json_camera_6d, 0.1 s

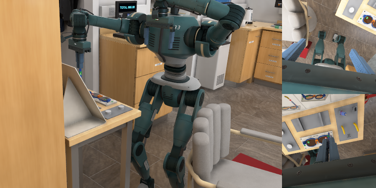R -289 -134 1413, -6 93 37, -75 -28 60, 5. L 75 -220 1312, -5 93 36, -85 -23 48, 110. Base. Camera 564, 5 -93 -36
{"right": {"position": [-0.289, -0.134, 1.413], "rotation": [-0.663, 0.237, -0.710, -0.746, -0.285, 0.602], "gripper": 0.005}, "left": {"position": [0.075, -0.220, 1.312], "rotation": [-0.528, 0.278, -0.803, -0.848, -0.231, 0.477], "gripper": 0.110}, "base": [0.000, 0.000, 0.000]}

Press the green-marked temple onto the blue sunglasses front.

{"right": {"position": [-0.242, -0.111, 1.402], "rotation": [-0.663, 0.238, -0.710, -0.747, -0.281, 0.603], "gripper": 0.000}, "left": {"position": [0.075, -0.220, 1.312], "rotation": [-0.528, 0.278, -0.803, -0.848, -0.232, 0.477], "gripper": 0.110}, "base": [0.000, 0.000, 0.000]}
